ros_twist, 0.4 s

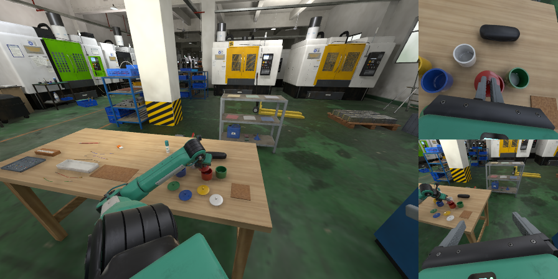R 531 -18 355, 45 81 -37, 89 -44 13, 110. L 420 607 91, 43 40 -81, 68 -74 0, 10. Camera 105 78 566, 49 74 -46, 83 -56 0

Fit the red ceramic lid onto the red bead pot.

right_twist: {linear: {x: 0.000, y: 0.000, z: 0.000}, angular: {x: 0.00, y: 0.00, z: 0.00}}
right_gripper: {position: 0.110}
left_twist: {linear: {x: 0.023, y: -0.032, z: -0.019}, angular: {x: 0.00, y: 0.00, z: 0.00}}
left_gripper: {position: 0.000}
